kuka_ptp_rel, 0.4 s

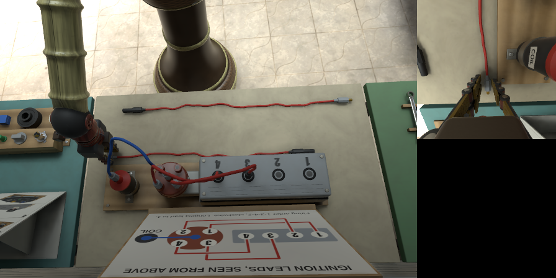R joints 29 68 19 46 -7 46 -98, 693 -401 31, -3 -8 -100, 96 -29 -1, 27. Torso joints 438. Camera 1055 -134 882, -34 4 -94, 31 95 -7

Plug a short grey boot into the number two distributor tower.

PTP_REL {A1 0.05, A2 0.66, A3 0.03, A4 -0.39, A5 -0.03, A6 -0.33, A7 0.00}
